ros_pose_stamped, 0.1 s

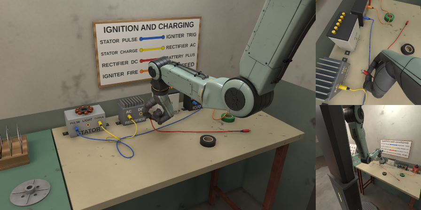R 614 62 59, 43 45 -79, -17 -81 -56, 0, tips 22 43 127, 25 67 130, 8 54 76, -13 51 67. Base. Camera -225 502 562, 79 -45 -42, -49 -87 1
pose: {position: {x: 0.6142, y: 0.0622, z: 0.0588}, orientation: {x: -0.933, y: 0.148, z: -0.186, w: 0.270}}
gripper: {position: 0.0000}
thumb: {thumb_x: 0.0224, thumb_y: 0.0435, thumb_z: 0.1272}
index: {index_x: 0.0247, index_y: 0.0667, index_z: 0.1299}
middle: {middle_x: 0.0084, middle_y: 0.0537, middle_z: 0.0761}
ring: {ring_x: -0.0134, ring_y: 0.0512, ring_z: 0.0671}
base: {forward: 0.0000, left: 0.0000, turn_left: 0.000}

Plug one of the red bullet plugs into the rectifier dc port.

pose: {position: {x: 0.6255, y: 0.0685, z: 0.0529}, orientation: {x: -0.932, y: 0.135, z: -0.188, w: 0.280}}
thumb: {thumb_x: 0.0258, thumb_y: 0.0654, thumb_z: 0.1137}
index: {index_x: 0.0301, index_y: 0.0449, index_z: 0.1145}
middle: {middle_x: 0.0084, middle_y: 0.0537, middle_z: 0.0760}
base: {forward: -0.0001, left: 0.0000, turn_left: 0.000}
